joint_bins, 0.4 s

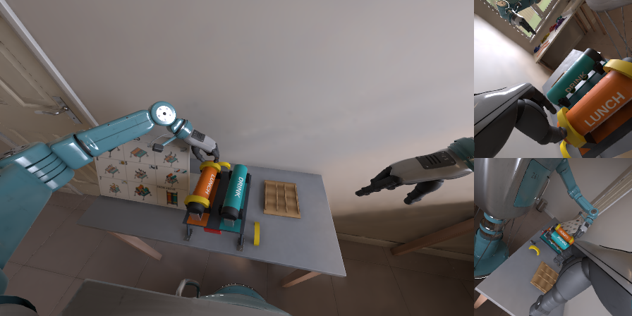R joints 46 74 -29 112 113 -84 -54, 371 -312 1081, 0 0 -100, 6 100 0, 63, tips 15 -6 125, 15 100 126, 6 44 74. L joints 71 46 -70 89 100 -62 -58, 513 171 984, 15 -2 -99, -2 100 -2, 19, tips 15 -23 125, 15 -70 125, 6 -43 74. Torso joints 361. Base. Head 8 47. Camera 130 11 1417, 68 10 -73, 14 -99 0

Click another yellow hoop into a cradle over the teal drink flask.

128 128 128 128 128 128 128 167 128 128 128 128 128 128 128 128 128 134 129 132 132 130 121 134 50 128 128 128 128 128 128 128 128 128 128 128 128 128 128 128
